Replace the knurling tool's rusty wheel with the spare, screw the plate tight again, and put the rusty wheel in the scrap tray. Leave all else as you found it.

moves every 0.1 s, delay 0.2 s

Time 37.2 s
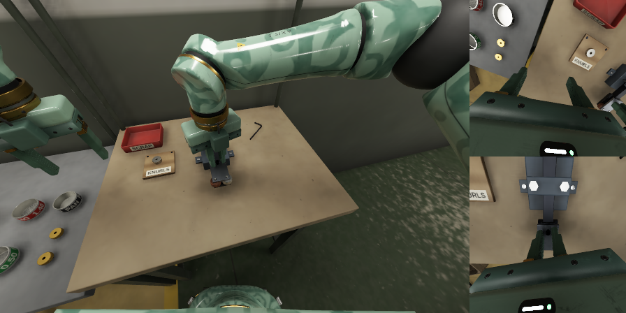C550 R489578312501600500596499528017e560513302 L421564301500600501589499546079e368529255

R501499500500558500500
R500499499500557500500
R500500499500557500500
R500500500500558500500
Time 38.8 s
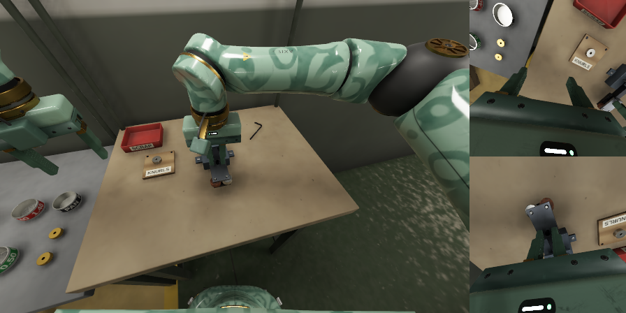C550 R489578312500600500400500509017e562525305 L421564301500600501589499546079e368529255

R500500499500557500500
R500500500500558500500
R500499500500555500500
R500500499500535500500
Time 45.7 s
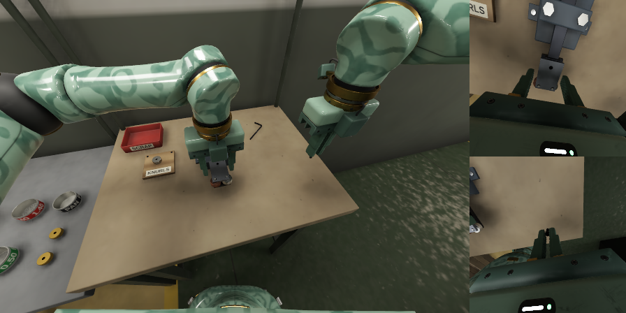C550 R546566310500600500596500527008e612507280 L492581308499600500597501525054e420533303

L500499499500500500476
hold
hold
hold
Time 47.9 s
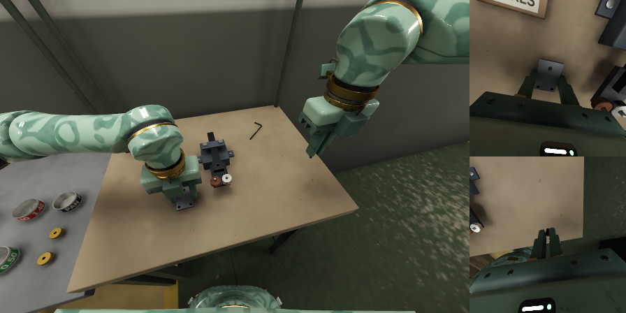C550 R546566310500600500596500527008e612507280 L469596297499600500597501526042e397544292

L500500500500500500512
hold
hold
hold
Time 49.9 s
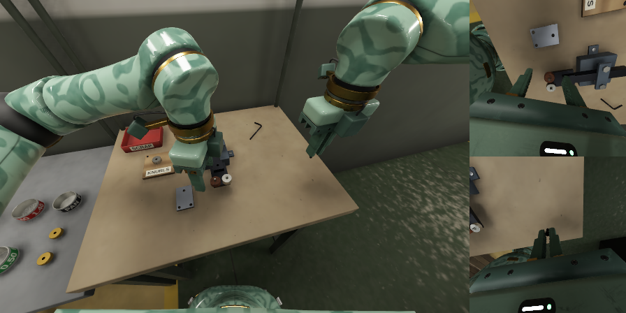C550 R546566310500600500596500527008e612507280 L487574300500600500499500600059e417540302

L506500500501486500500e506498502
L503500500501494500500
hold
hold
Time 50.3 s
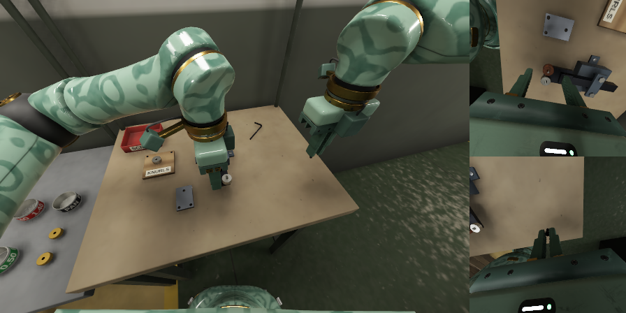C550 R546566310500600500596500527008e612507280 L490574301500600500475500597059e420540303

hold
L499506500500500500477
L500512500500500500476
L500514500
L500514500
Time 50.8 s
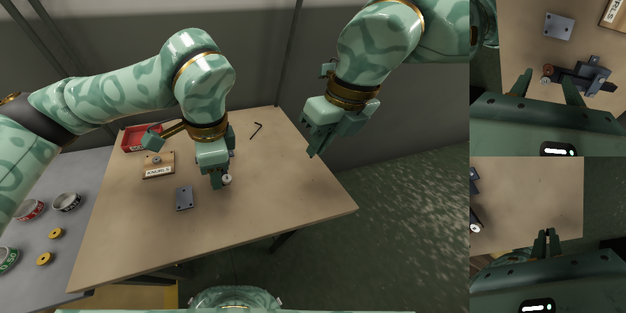C550 R546565310500600500596500527008e612507280 L490576301500600500475500597037e420542303

L500513499
L499511499
L499506499
hold
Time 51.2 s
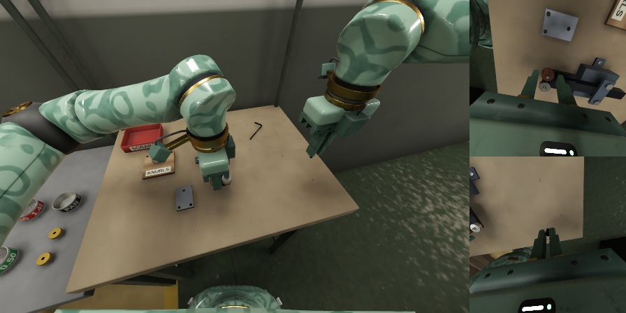C550 R546565310500600500596500527008e612507280 L490582301500600500475500597035e419545303

hold
L500499500500500500481
hold
L500500499
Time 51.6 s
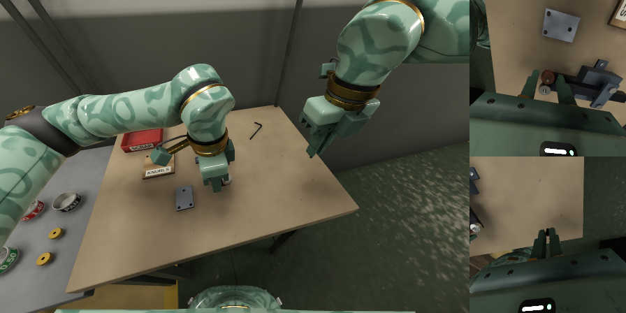C550 R546565310500600500596500527008e612507280 L490583301500600500475500597031e419546303

hold
L500499499
L500494500
L500487500
L500481499
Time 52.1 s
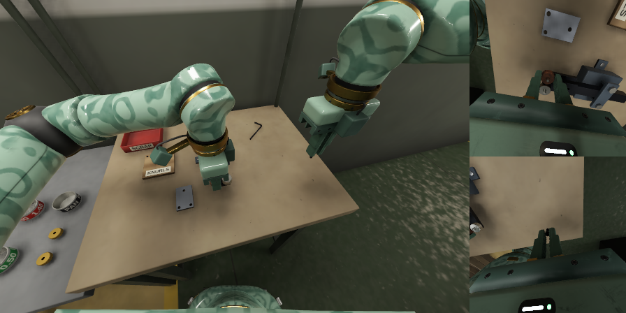C550 R546566310500600500596500527008e612507280 L490583301500600500475500597025e419545303

L499479501
L489482509
L476487518
L463495527e466495487
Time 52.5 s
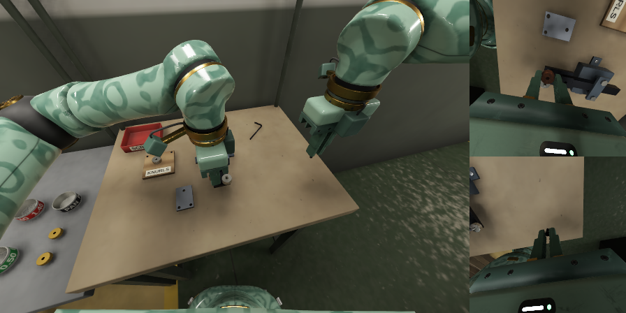C550 R546565310500600500596500527008e612507280 L489575302500600500475500597025e418539303

L454501534e462499483
L451504536
L451505537
L451504537
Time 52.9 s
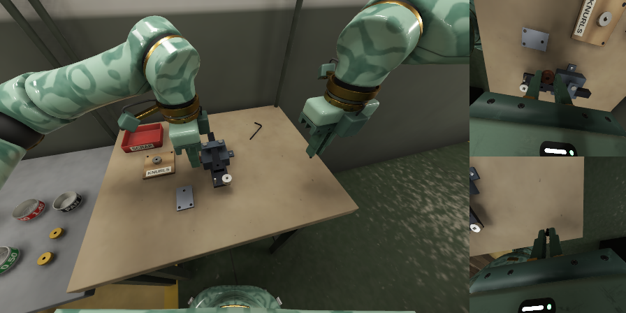C550 R546566310500600500596500527008e612508280 L472574315500600499475501597025e402538296

L450504537
L450505537
L451505537
L452505536
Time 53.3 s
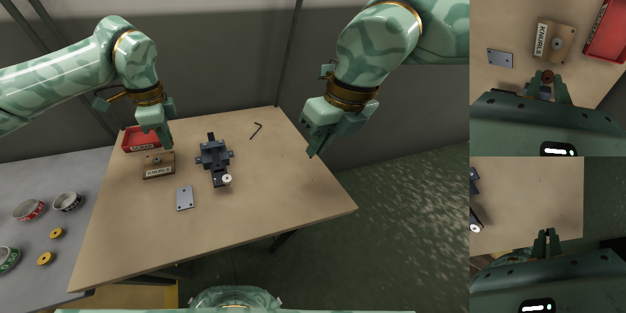C550 R546566310500600500596500527008e612508280 L451576331500600499475501597025e392536289

L454506534
L461506529
L469505524
L478503517
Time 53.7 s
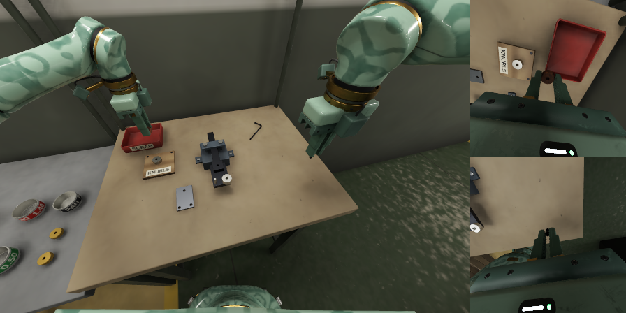C550 R546566310500600500596500527008e612508280 L431579347501600499475501597025e390535287

L486502511
L493501506
hold
hold
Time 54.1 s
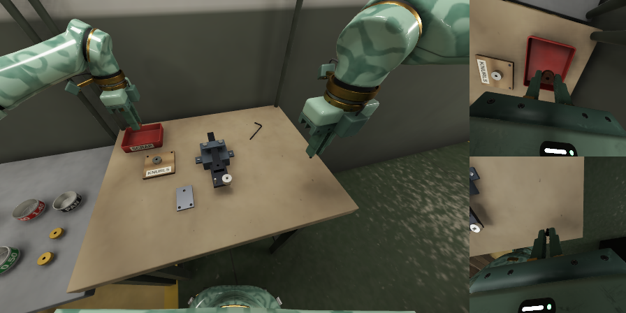C550 R546566310500600500596500527008e612508280 L422580354500600500475500597025e391534288

hold
hold
L500507499
L500515499
L500521499
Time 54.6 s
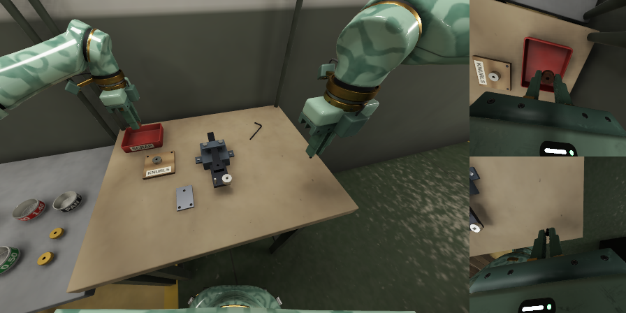C550 R546566310500600500596500527008e612508280 L422581354500600500475500597025e391535288

L500523499e499517499
L500519499
L500514499
L500509499
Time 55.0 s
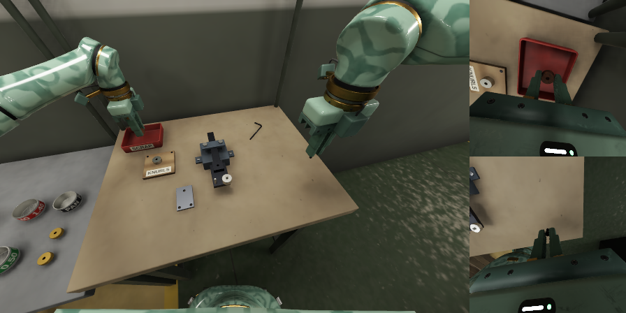C550 R546566310500600500596500527008e612508280 L422590354500600500475500597025e391541288

L500506499
L500503499
hold
hold
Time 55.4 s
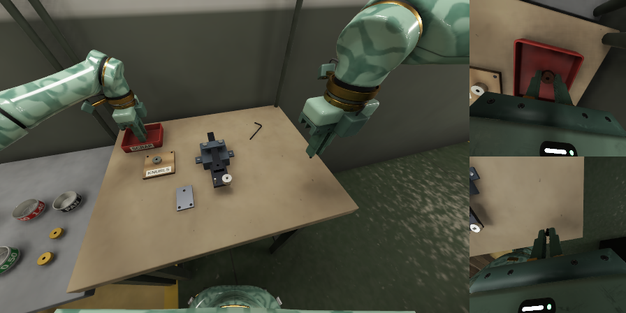C550 R546566310500600500596500527008e612508280 L422594354500600500475500597025e391542288

L500500500
hold
hold
hold
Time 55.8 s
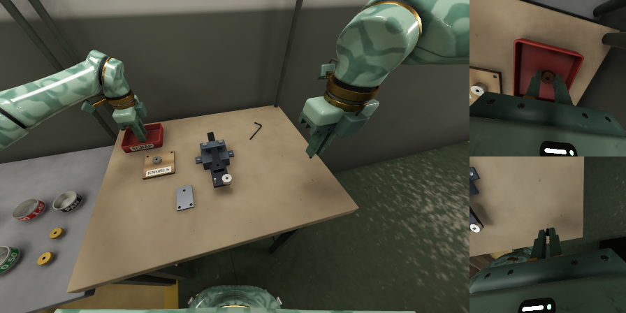C550 R546566310500600500596500527008e612508280 L422594354500600500475500597025e391542288

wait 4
L500499500500500500515
hold
hold
L500500499
L500498499
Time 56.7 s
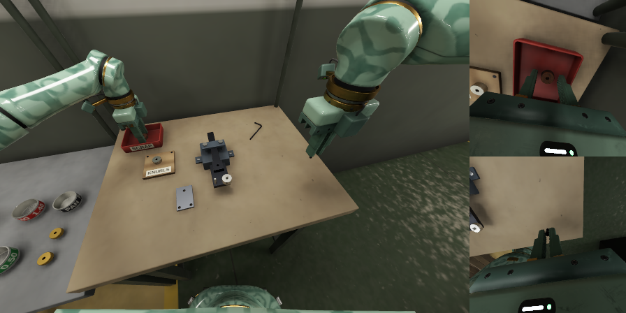C550 R546566310500600500596500527008e612508280 L422594354500600500475500597040e391542288

L500492499
L501484499
L502475497
L506470491500500500508
L517476478
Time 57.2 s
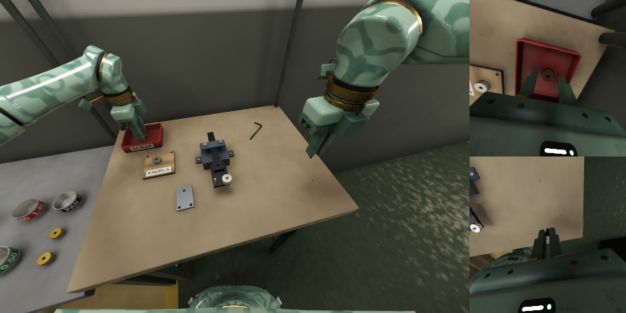C550 R546566310500600500596500527008e612508280 L422589353500600500475500597040e390539288

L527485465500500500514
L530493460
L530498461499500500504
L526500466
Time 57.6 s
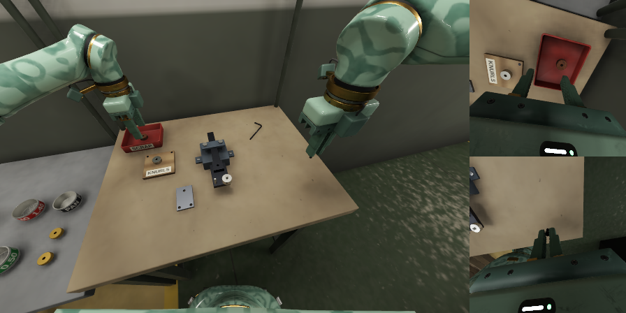C550 R546566310500600500596500527008e612508280 L430580342500600501475499597054e386536284

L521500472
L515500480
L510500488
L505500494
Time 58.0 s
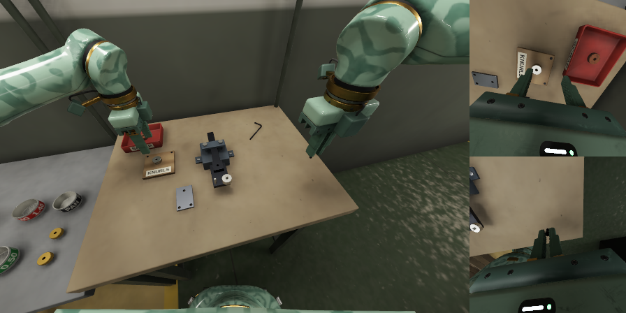C550 R546566310500600500596500527008e612508280 L440580329499600500475500597058e385537283

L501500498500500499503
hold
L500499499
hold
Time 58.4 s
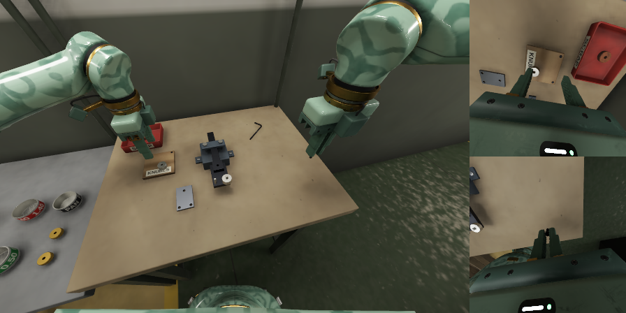C550 R546566310500600500596500527008e612508280 L442580327500600500475500597061e385538283

hold
L501500499500500500494
L504504496
L508509492500500500485
L512513488
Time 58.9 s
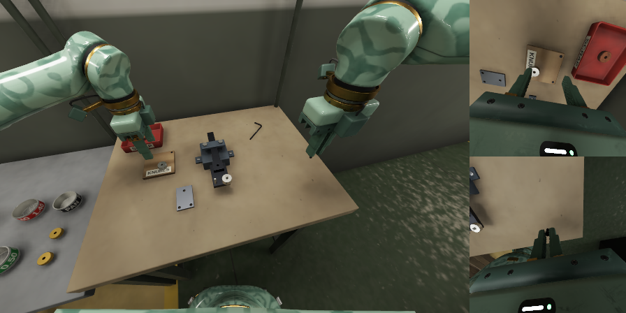C550 R546566310500600500596500527008e612508280 L442580326500600500475500597061e385538283

L514515485500500500483
L511516489
L506516494
L502514497
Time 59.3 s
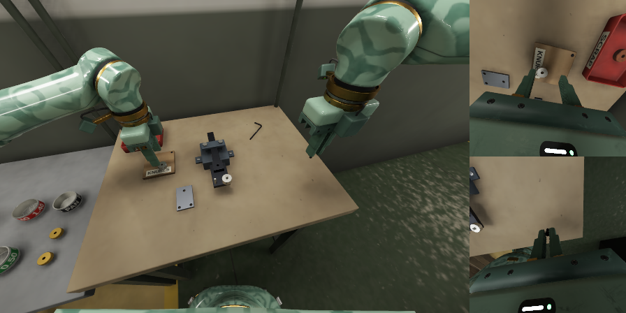C550 R546566310500600500596500527008e612508280 L448587321500600500475500597044e386543284

L500511499
L500506499
hold
L500500500
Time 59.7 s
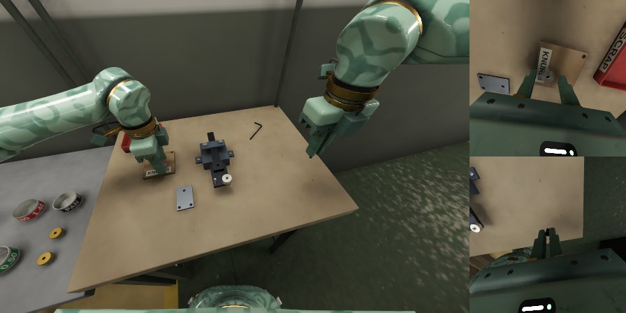C550 R546566310500600500596500527008e612508280 L449592321500600500475500597044e386545283

hold
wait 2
L500499499500500500472
hold
hold
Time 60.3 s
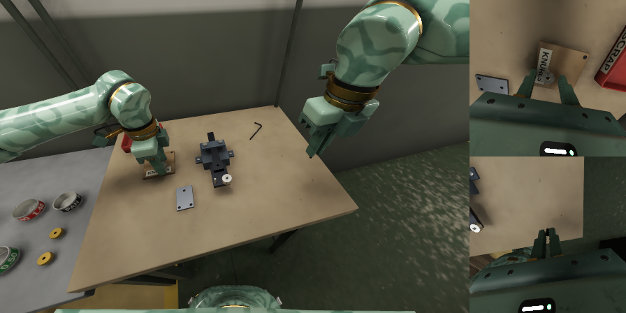C550 R546566310500600500596500527008e612508280 L449593321500600500475500597026e386545283

hold
L500495500e501501501
L500487500
L502478499
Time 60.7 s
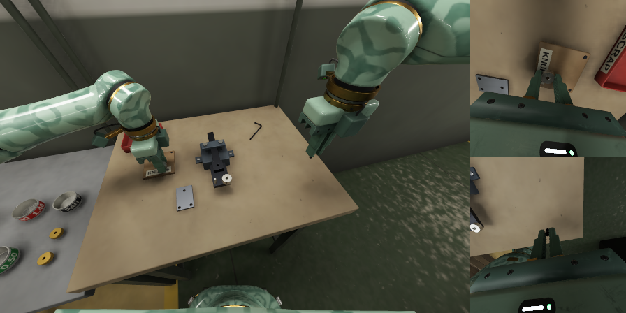C550 R546566310500600500596500527008e612508280 L449592321500600500475500597025e386545283

L504469498
L514466493
L529468487
L541475481
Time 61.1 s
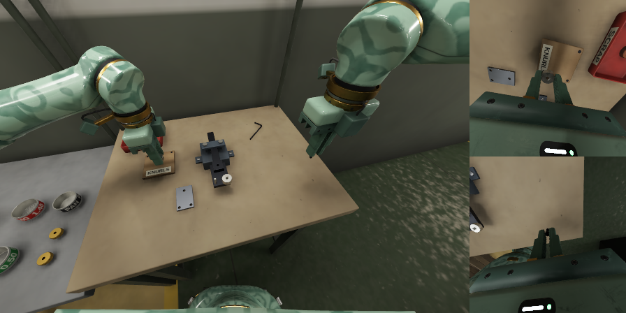C550 R546566310500600500596500527008e612507280 L451580319500600500475500597025e388539286

L549485477
L550492476
L549494477e541504523
L544494480e540504519
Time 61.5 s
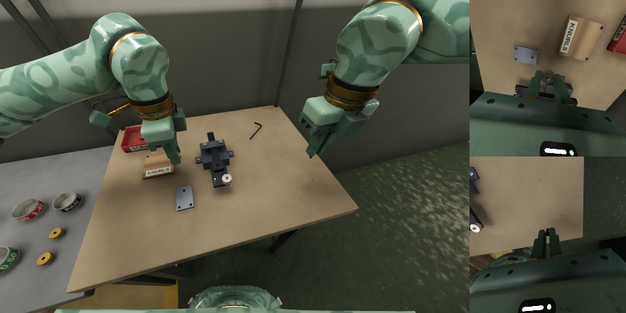C550 R546566310500600500596500527008e612507280 L471572310499600500475500597025e402536296

L537495483
L527496486
L518498490
L510499495
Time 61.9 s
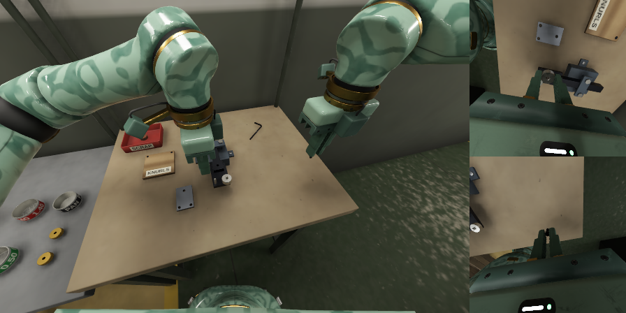C550 R546566310500600500596500527008e612508280 L487570302500600500475500597025e417536303

L504499498
hold
hold
hold
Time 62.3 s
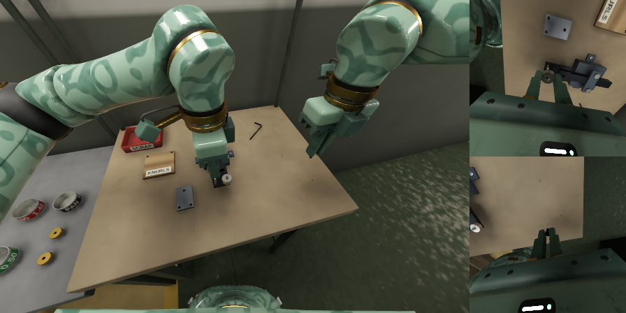C550 R546566310500600500596500527008e612508280 L490570301500600500475500597025e420536304

L500508500
L500515499
L500517499
L500515499
L500512500
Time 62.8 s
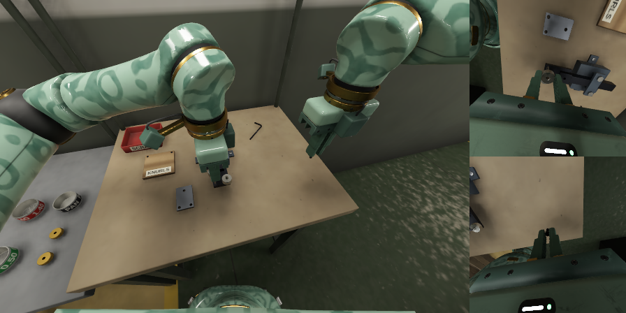C550 R546566310500600500596500527008e612508280 L490575301500600500475500597025e420540303

L500508500
L500508499
L500508499
L500509499
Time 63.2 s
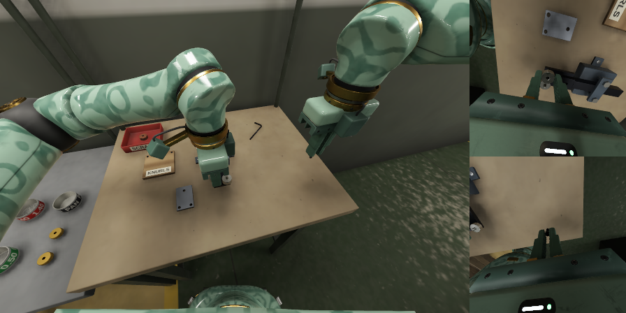C550 R546566310500600500596500527008e612508280 L490580301500600500475501597025e419543303

L500509499
hold
hold
hold
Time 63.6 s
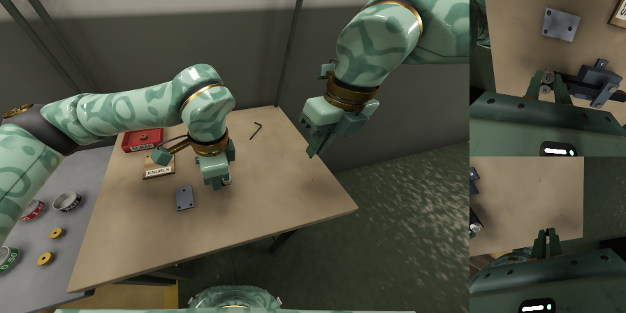C550 R546566310500600500596500527008e612508280 L490584301500600500475500597025e419545303

L500500499500500500510
hold
hold
L500499500
